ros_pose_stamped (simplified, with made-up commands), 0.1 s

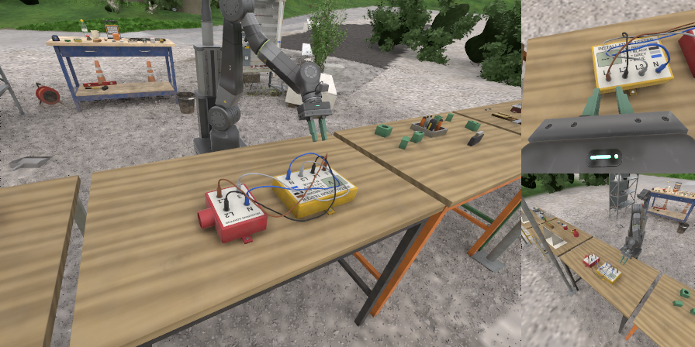R 512 196 151, 63 -4 -78, -6 -100 0, 28. Base. Camera 1113 -337 506, -74 38 -56, 42 90 6
pose: {position: {x: 0.5117, y: 0.1961, z: 0.1513}, orientation: {x: 0.943, y: -0.030, z: 0.332, w: 0.010}}
gripper: {position: 0.0283}
base: {forward: 0.0000, left: 0.0000, turn_left: 0.000}

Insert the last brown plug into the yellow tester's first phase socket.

pose: {position: {x: 0.4873, y: 0.1973, z: 0.1843}, orientation: {x: 0.943, y: -0.030, z: 0.332, w: 0.010}}
gripper: {position: 0.0683}
base: {forward: 0.0000, left: -0.0001, turn_left: 0.000}
